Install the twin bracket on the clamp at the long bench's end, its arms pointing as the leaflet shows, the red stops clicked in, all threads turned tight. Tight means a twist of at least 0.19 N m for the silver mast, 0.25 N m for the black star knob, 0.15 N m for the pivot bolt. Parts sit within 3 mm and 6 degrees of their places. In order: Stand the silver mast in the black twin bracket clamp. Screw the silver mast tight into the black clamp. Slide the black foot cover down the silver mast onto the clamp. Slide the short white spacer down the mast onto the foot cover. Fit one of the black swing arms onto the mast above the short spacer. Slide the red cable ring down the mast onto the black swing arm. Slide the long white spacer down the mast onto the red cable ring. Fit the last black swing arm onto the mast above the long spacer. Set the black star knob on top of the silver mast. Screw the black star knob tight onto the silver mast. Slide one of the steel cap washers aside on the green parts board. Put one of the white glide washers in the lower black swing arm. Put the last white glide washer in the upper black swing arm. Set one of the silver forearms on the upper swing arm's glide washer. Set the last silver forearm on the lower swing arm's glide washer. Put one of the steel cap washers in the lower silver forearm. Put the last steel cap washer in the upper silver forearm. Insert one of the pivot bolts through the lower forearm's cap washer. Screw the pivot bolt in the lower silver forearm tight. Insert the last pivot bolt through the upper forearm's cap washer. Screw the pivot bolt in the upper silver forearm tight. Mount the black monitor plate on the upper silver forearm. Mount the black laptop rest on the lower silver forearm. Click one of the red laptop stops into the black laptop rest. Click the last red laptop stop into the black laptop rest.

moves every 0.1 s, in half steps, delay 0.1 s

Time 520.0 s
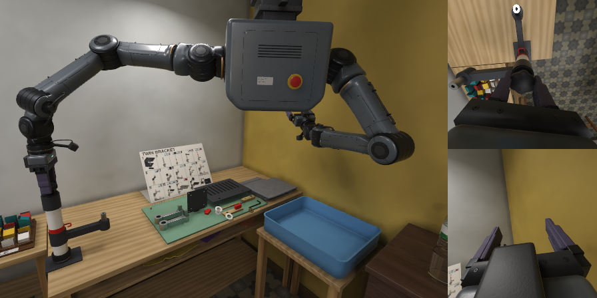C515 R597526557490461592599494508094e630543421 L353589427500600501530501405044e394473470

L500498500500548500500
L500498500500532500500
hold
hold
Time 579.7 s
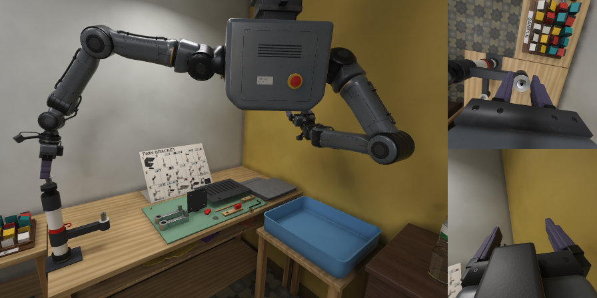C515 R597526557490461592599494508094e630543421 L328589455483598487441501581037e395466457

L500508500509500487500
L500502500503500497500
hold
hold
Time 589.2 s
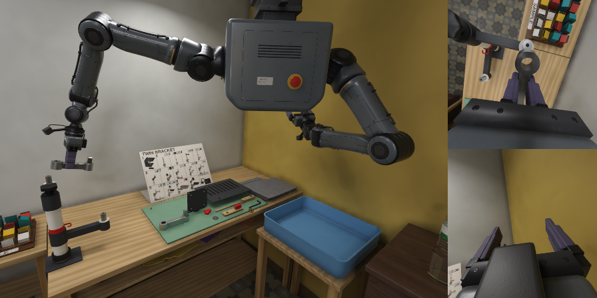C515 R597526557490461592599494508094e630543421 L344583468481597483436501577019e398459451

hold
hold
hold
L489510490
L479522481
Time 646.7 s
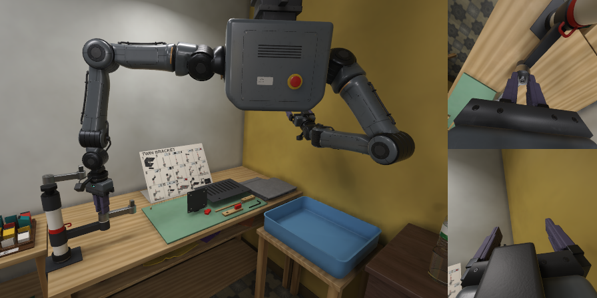C515 R597526557490461592599494508094e631543421 L383622450500600501402500521021e394477459

L500500500500398500500
L500500500500396500500
L500500500500398500478
L500500500500398498500
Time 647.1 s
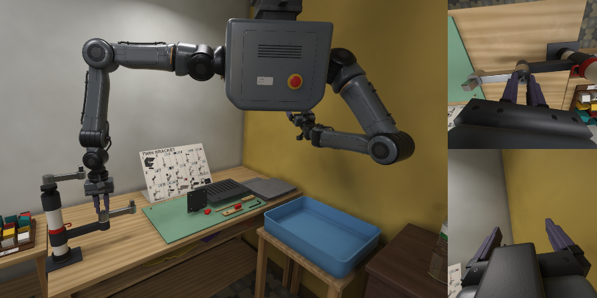C515 R597526557490461592599494508094e631543421 L383622450500600501411500454021e394477459

L500500500500404498500
L500500500500440500500
L500500500500486500500
L500500500500540500500
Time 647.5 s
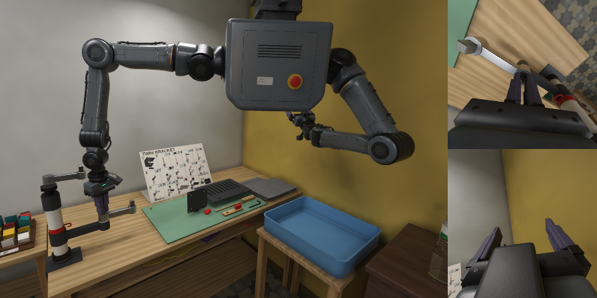C515 R597526557490461592599494508094e631543421 L383622450500600500457500410011e394477458

L500500500500582500500
L500500500500600500500
L500500500500602502500
L500500500500602502500
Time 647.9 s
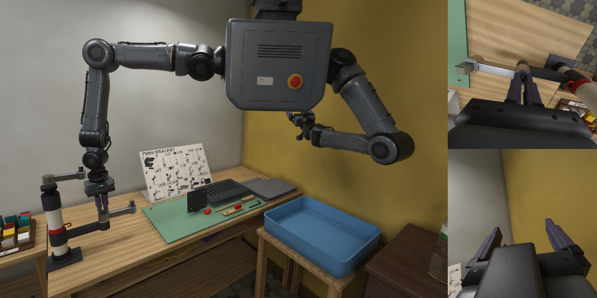C515 R597526557490461592599494508094e631543421 L383622450500600500413500450011e394477459

L500500500500604500500
L500500500500604500500
L500500500500602500500
L500500500500602500500
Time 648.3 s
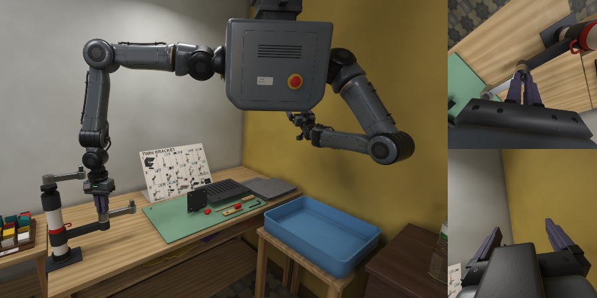C515 R597526557490461592599494508094e631543421 L383622450500600500401500517011e394478460

L500500500500602502500
L500500500500602502500
L500500500500602500500e499500496
L500500500500602500500
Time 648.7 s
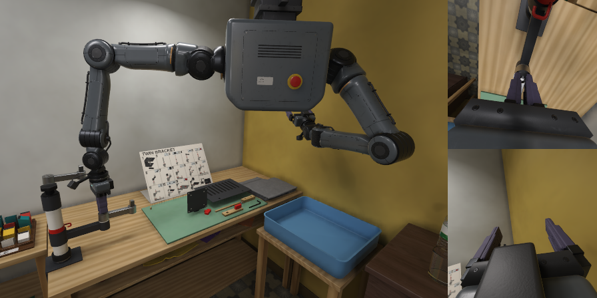C515 R597526557490461592599494508094e631543421 L383622450500600500449500586011e394478461

L500500500502602500500
L500500500502602500500
L500500500500602500500
L500500500500602502500
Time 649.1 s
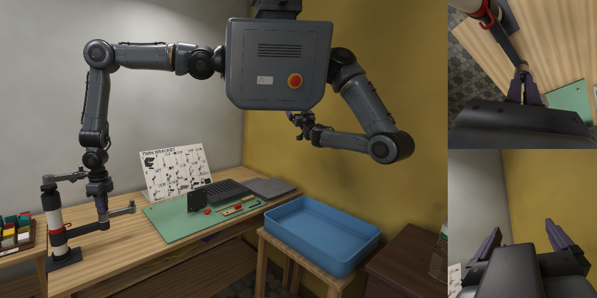C515 R597527557490461592599494508094e630543421 L383622450501600500515500599011e394478461

L500500500502602500500
L500500500500604500500
L500500500500604500500
L500500500500602500500
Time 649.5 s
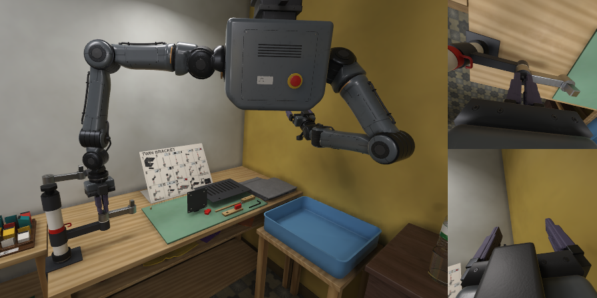C515 R597526557490461592599494508094e630543421 L383622450500600499580500560011e394478462

L500500500500602500500
L500500500500602500500
L500500500500602500500
L500500500500602500500
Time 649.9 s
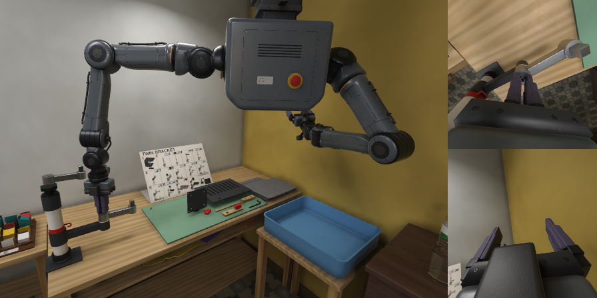C515 R597526557490461592599494508094e630543421 L383622450500600499599500487011e394478462

L500500500502602500510
L500500500502602500500
L500500500500596502500
L500500500500560502500
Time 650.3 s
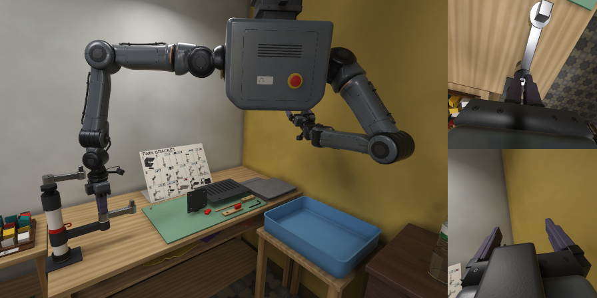C515 R597526557490461592599494508094e630543421 L383622450500600500554500416011e394478463

L500500500500520500500
hold
hold
L500500500500500500500
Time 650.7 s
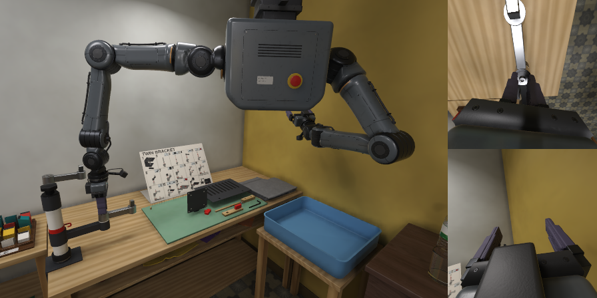C515 R597526557490461592599494508094e630543421 L383622450500600500538500408021e394478463

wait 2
L500500500500456500500
L500500500500414500500
L500500500500400500500
L500500500500398500500e500498492
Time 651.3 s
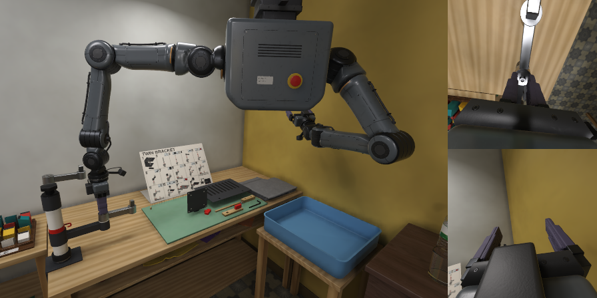C515 R597526557490461592599494508094e630543421 L383622450500600500565500424021e394478463

L500500500500396500500
L500500502500398500500
L500500498500398500500
L500500498500398500500
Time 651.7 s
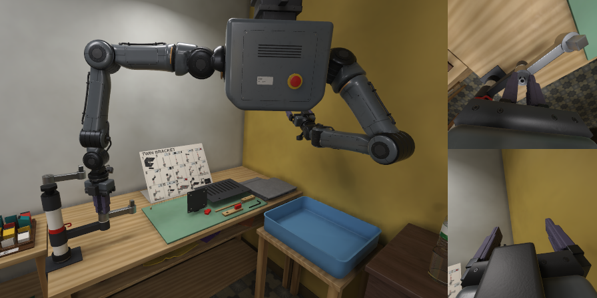C515 R597526557490461592599494508094e631543421 L383622450500600500600500492021e394478462

L500500500500398500500
L500500500500398500500
L500500500500396500500
L500500500500396500500
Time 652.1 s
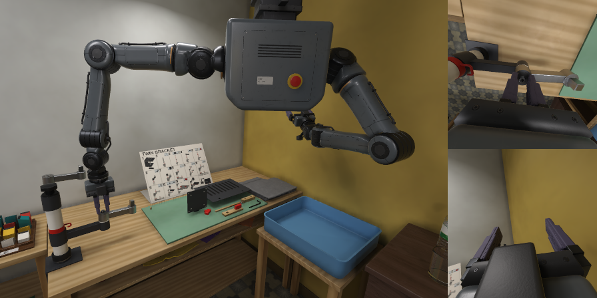C515 R597526557490461592599494508094e631543421 L383622450500600500577500564021e394478462

L500500500500398500500
L500500500500398500500
L500500500500398500500
L500500500500398500500
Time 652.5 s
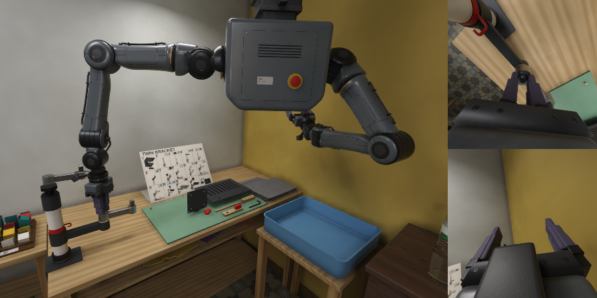C515 R597526557490461592599494508094e631543421 L383622450500600500509500600021e394478461

L498500500500398500500e500498490
L498500500500398500500
L500500502500398500500
L502500500500398500500
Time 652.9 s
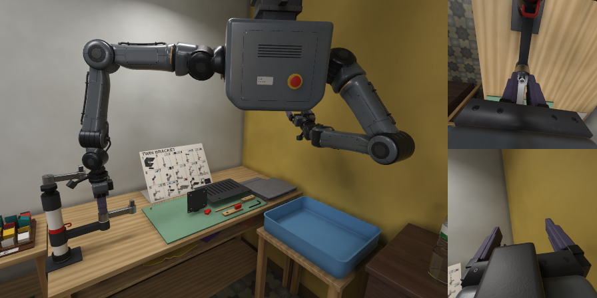C515 R597526557490461592599494508094e631543421 L383622450500600501430500571021e394478460

L500500500500398500500
L500500500500398498500
L500500500500398498500
L500500500500398500500
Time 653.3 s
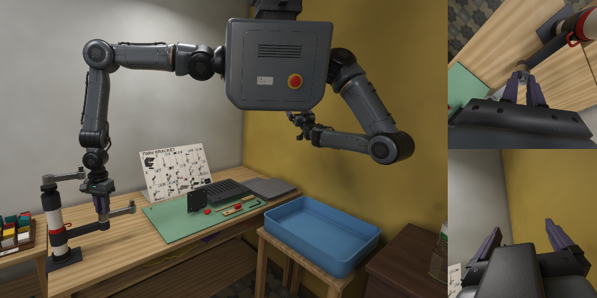C515 R597526557490461592599494508094e631543421 L383622450500600501401500511021e394478460

L500500500500398500500
L500500500500398500479
L500500500500398500500
L500500500500404500500
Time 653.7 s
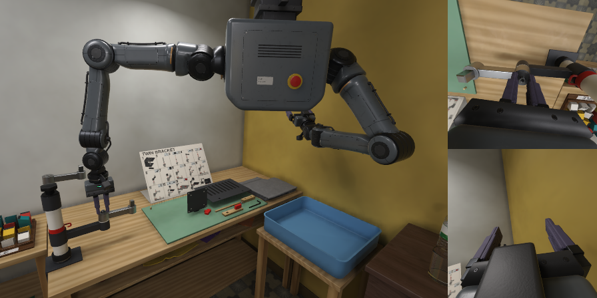C515 R597526557490461592599494508094e631543421 L383622450500600501428500431021e394478459

L500500500500440500500
L500500500500486500500
L500500500500540500500
L500500500500582500500
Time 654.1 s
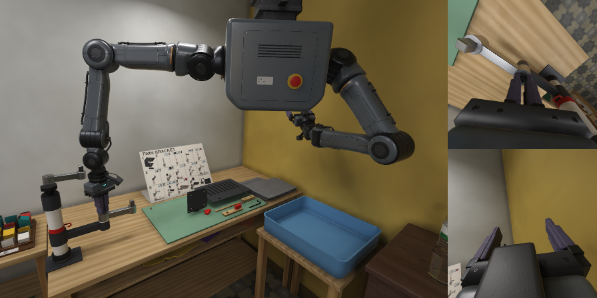C515 R597526557490461592599494508094e631543421 L383622450500600500456500410012e394478459

L500500500500600500500
L500500500500602500500e499502496
L500500500500602500500
L500500500500602500500
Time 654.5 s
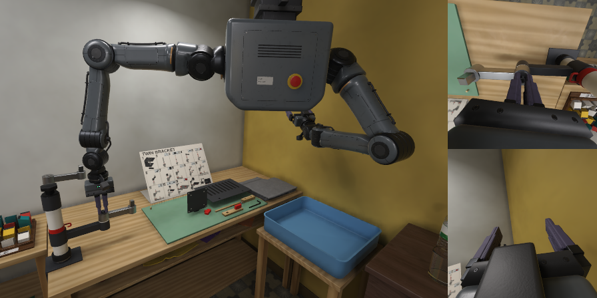C515 R597526557490461592599494508094e631543421 L383622450500600500409500459012e394478459

L500500500500604500500
L500500500500602502500
L500500500500602502500
L500500500500602500500
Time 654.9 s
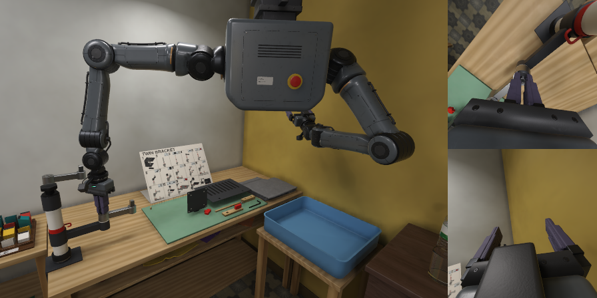C515 R597526557490461592599494508094e631543421 L383622450500600500410500544012e394478460

L500500500500602500500
L500500500500602500500
L500500500500602500500
L500500500502602500500
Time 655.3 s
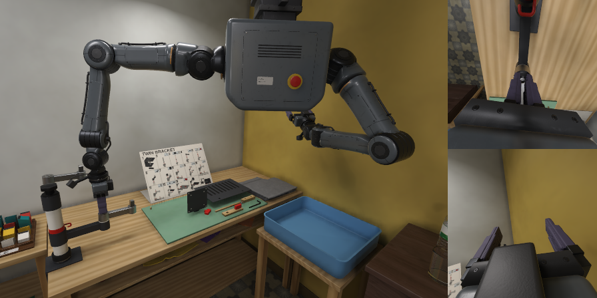C515 R597526557490461592599494508094e631543421 L383622450501600500458500591012e394478461

L500500500502602500500
L500500500500602502500
L500500500500604502500
L500500500500604500500
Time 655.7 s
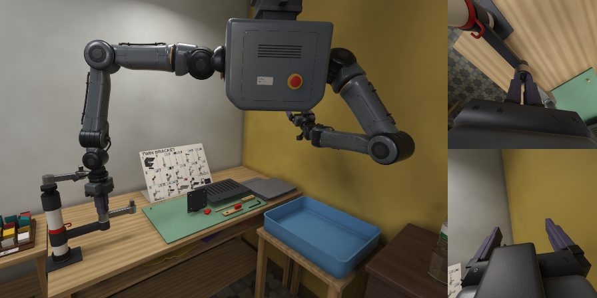C515 R597526557490461592599494508094e631543421 L383622450500600500533500594012e394478462

L500500500500602500500
L500500500500602500500
L500500500500602500500
L500500500500602500500
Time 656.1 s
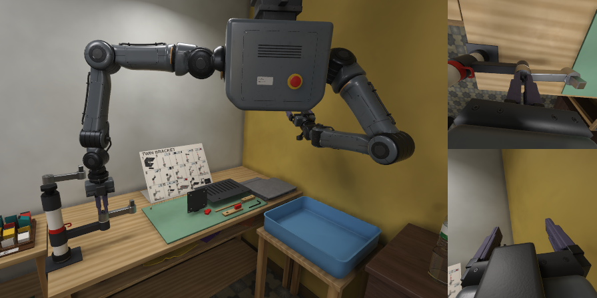C515 R597526557490461592599494508094e631543421 L383622450500600499590500543012e394478462

L500500500500602500500
L500500500500602500500e499502496
L500500500500602500500
L500500500500602500510
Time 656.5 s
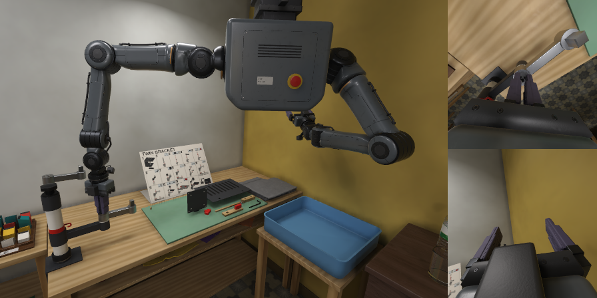C515 R597526557490461592599494508094e631543421 L383622450500600499595500468012e394478462

L500500500500602500509
L500500500500596500500
L500500500500560500500
hold
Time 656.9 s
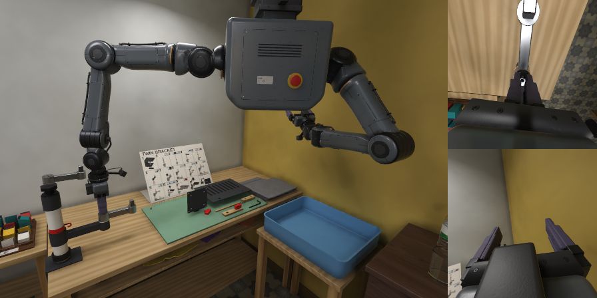C515 R597527557490461592599494508094e630542421 L383622450500600500542500409015e394478463

L500500500502502500500
hold
L500500498500500500500
hold
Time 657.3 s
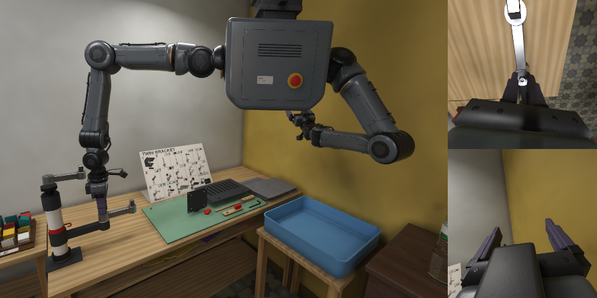C515 R597526557490461592599494508094e630542421 L383622450500600500538500408021e394478463

hold
L500500500500456500500
L500500500500414500500
L500500500500400500500
L500500500500398500500
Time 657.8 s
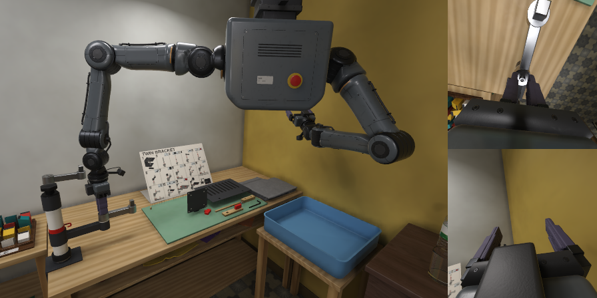C515 R597526557490461592599494508094e630542421 L383622450500600500579500438021e394478463

L500500502500398500500
L500500500500398500500
L500500500500398500500
L500500500500398500500
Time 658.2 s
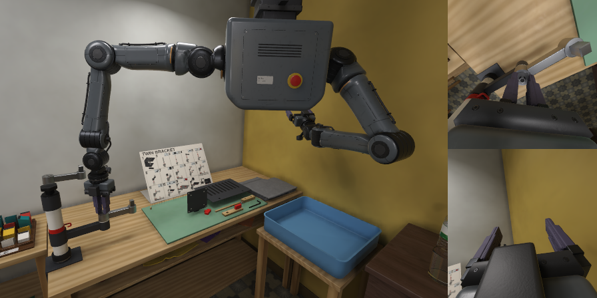C515 R597526557490461592599494508094e630542421 L383622450500600500600500501021e394478462

L500500500500396500500e500500490
L500500500500396500500
L500500502500398500500
L500498498500398500500
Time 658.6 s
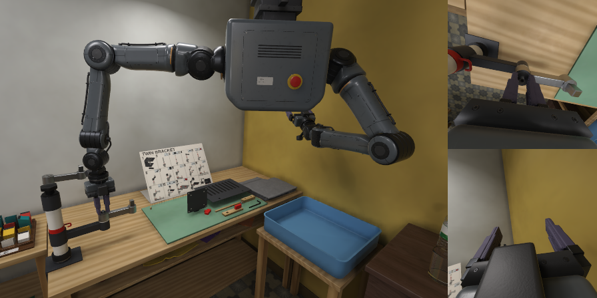C515 R597526557490461592599494508094e631543421 L383622450500600500570500572021e394478461

L500500500500398500500
L500500500500398500500
L500500500500398500500
L500500500500398500500
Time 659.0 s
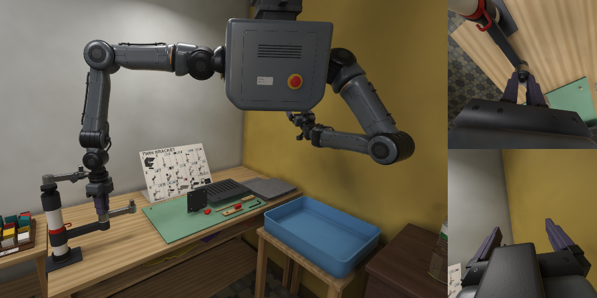C515 R597526557490461592599494508094e631543421 L383622450500600500500500600021e394478461

L500500500500398500500
L500500500500398500500
L500500500500398500500
L500500500500398500500
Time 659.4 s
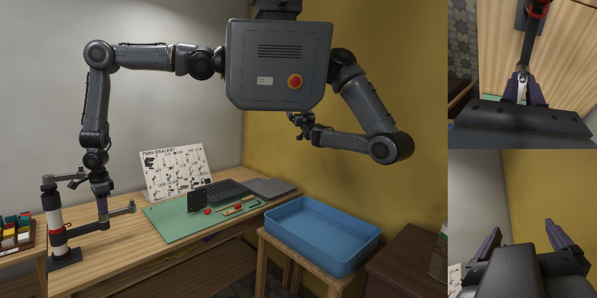C515 R597526557490461592599494508094e631543421 L383622450500600500430500571021e394478461

L500500500500398500500
L500500500500398500500
L498500500500398500500
L498500500502398500500e500498490
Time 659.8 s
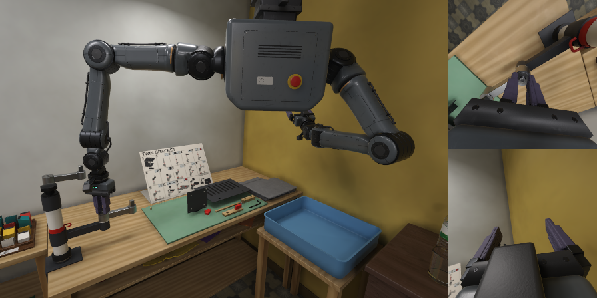C515 R597526557490461592599494508094e631543421 L383622450500600500400500502021e394478461

L500500500502396500500
L502500500500396498479
L502500500500398498500
L500500500500406500500
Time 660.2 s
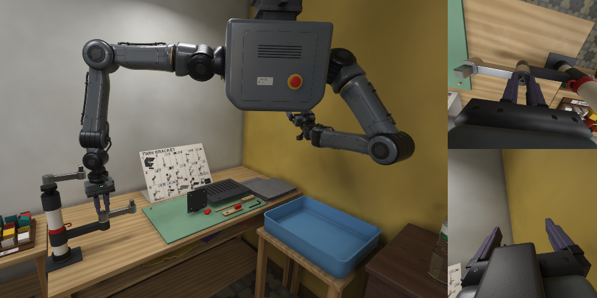C515 R597526557490461592599494508094e631543421 L383622450500600500428500430021e394478459

L500500500500442500500
L500500500500486500500
L498500500500540500500
L500500500500582500500
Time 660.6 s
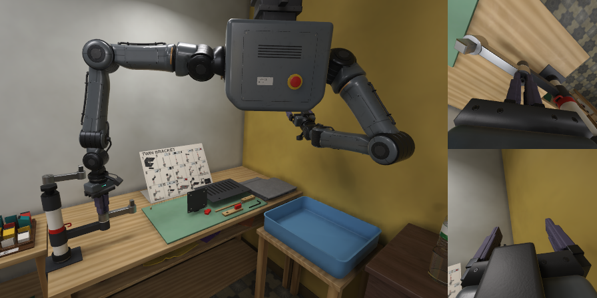C515 R597526557490461592599494508094e631543421 L383622450500600500445500416012e394478459

L500500500500600500500
L500500500500602500500
L500500500500602500500
L500500500500602500500
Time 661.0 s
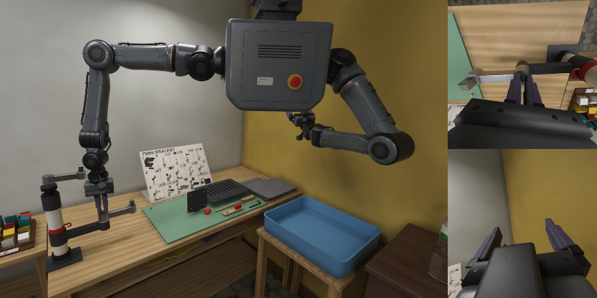C515 R597526557490461592599494508094e631543421 L383622450500600500405500468012e394478460

L500500500500602500500
L500500500500602502500
L500500500500602502500
L500500500500602500500
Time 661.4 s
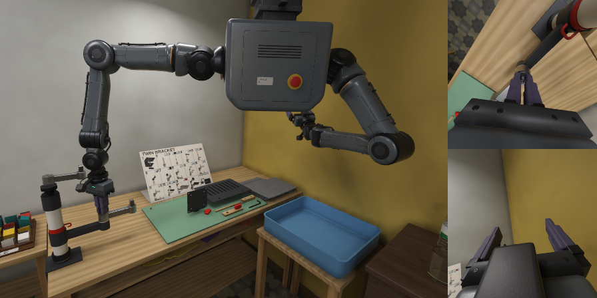C515 R597526557490461592599494508094e631543421 L383622450500600500410500544012e394478461

L500500500500602500500
L500500500500602500500
L500500500500604500500
L500500500500604500500
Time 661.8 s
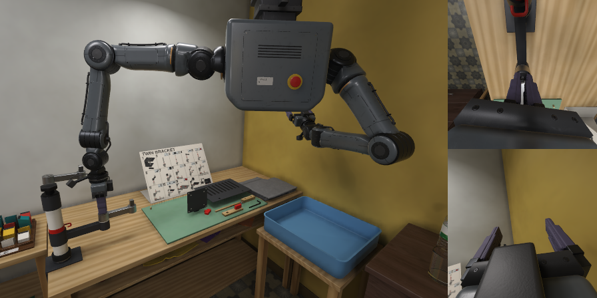C515 R597526557490461592599494508094e631543421 L383622450501600500467500594012e394478461

L500500500500602500500
L500500500502602500500e499500496
L500500500502602500500
L500500500500602500500
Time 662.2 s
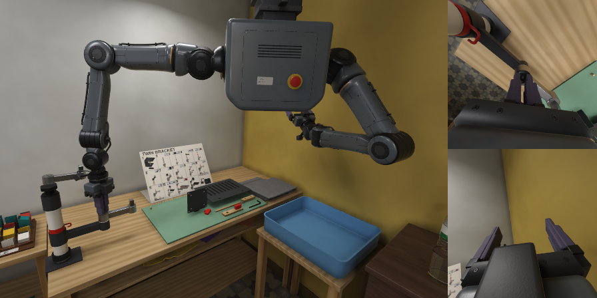C515 R597526557490461592599494508094e631543421 L383622450501600500551500586012e394478461

L500500500500602500500
L500500498500604500500
L500498498500604500500
L500498498500602500500
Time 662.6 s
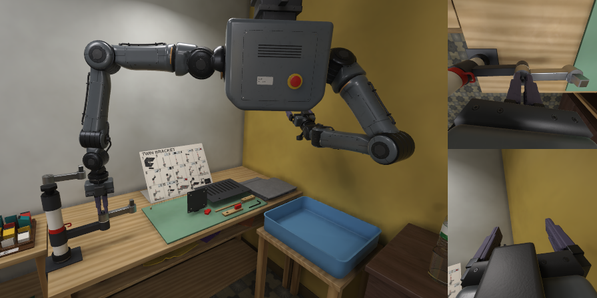C515 R597526557490461592599494508094e631543421 L383622450500600500594500534012e394478462

L500498500500602500500
L500498500500602500500
L500498500500602500500
L500498500500604500510
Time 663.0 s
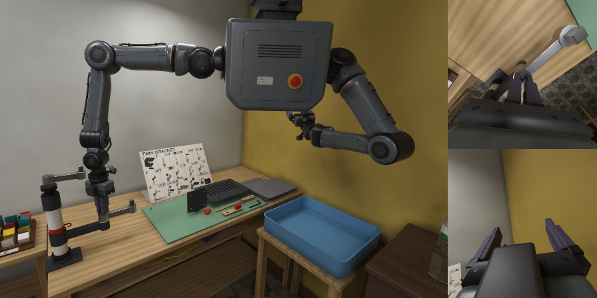C515 R597526557490461592599494508094e631543421 L383622450500600499591500459011e394478462

L500500500500604500500
L500500500500596500500
L500500500500560500500
L500500500500522498500
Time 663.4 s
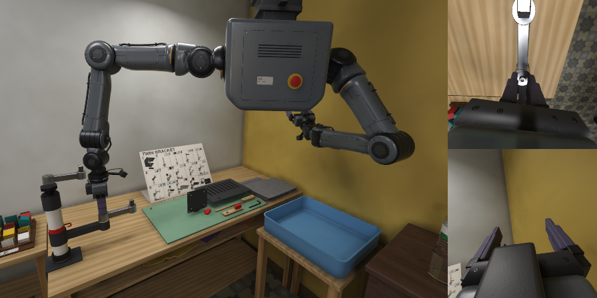C515 R597526557490461592599494508094e631543421 L383622450499600500542500409021e394479463

hold
L500500500500500500500
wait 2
L500500500500456500500
L500500500500412500500
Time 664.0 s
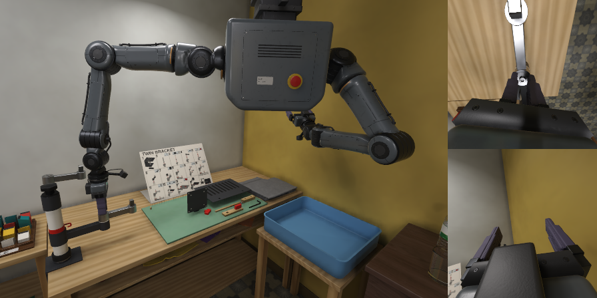C515 R597526557490461592599494508094e631543421 L383622450500600500542500409021e394479463

L500500500500396500500
L500498500500396500500
L500498500500396500500e500498490
L500500500500396500500
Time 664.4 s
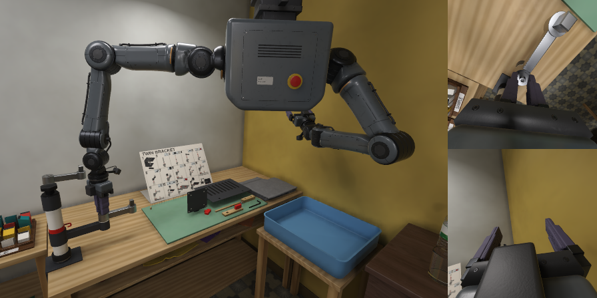C515 R597526557490461592599494508094e631543421 L383622450500600500590500456021e394478463

L500502502500396500500
L500500498500396500500
L500500500500396500500
L500500500500396500500
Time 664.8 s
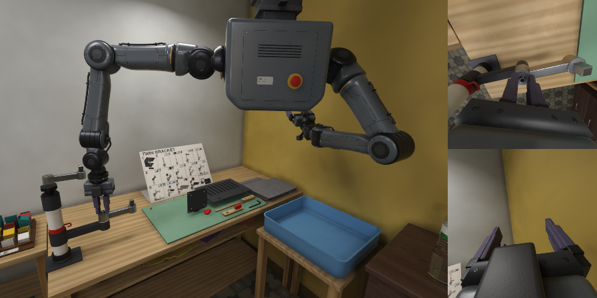C515 R597526557490461592599494508094e631543421 L383622450500600500594500533021e394478462

L500500500500396500500
L500500500500394500500
L500500500500394500500
L500500500500396500500
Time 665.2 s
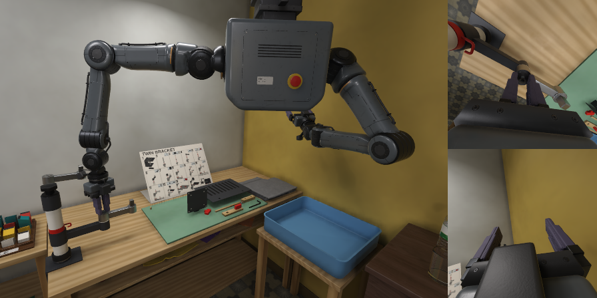C515 R597526557490461592599494508094e631543421 L383622450500600500543500590021e394478461

L500500500500396500500
L500500500500396500500
L500500502500396500500
L500500500500396500500
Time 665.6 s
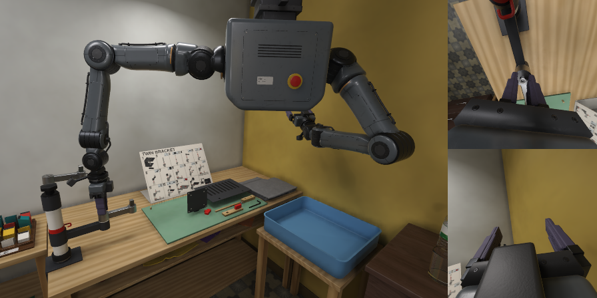C515 R597526557490461592599494508094e631543421 L383622450500600501456500590021e394478461

L500500500500396500500
L500500500500396498500e500496490
L500500500500396498500
L498500500500396500500
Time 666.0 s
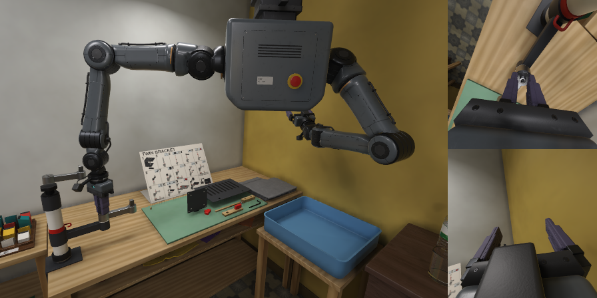C515 R597526557490461592599494508094e631543421 L383622450500600501409500541021e394478460

L500498498500396500500
L500500500500396500500
L500500500500396500500
L500500500500396500478
